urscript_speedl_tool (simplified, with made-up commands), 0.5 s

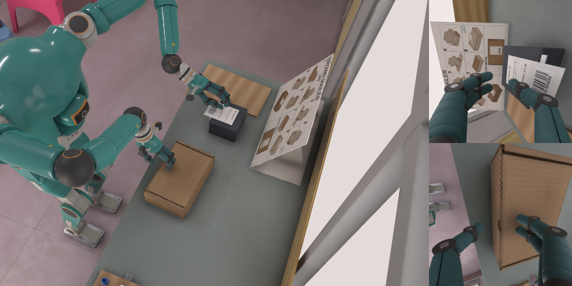R -113 1275 717, 30 95 -11, 88 -32 -35, 55, tips 0 -38 146, 12 35 147, -12 34 146. L 102 1231 949, 80 48 -35, -44 88 19, 26, tips 0 22 145, 12 -21 147, -12 -21 146. Base. Camera 1358, 5 84 53, 100 -6 0

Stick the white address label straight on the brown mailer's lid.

right: speedl(in_tool([-0.089, 0.129, -0.031, 0.40, 0.15, 0.97]), a=5)
right: rq_move(178)
right: set_thumb([0.000, 0.017, 0.000])
right: set_index([0.000, -0.016, 0.001])
right: set_middle([0.000, -0.016, 0.000])
left: speedl(in_tool([0.000, 0.000, 0.000, 0.00, 0.00, 0.00]), a=5)
left: rq_move(201)
left: set_thumb([0.000, 0.000, 0.000])
left: set_index([0.000, 0.000, 0.000])
left: set_middle([0.000, 0.000, 0.000])
set_base([0.000, 0.000, 0.000])
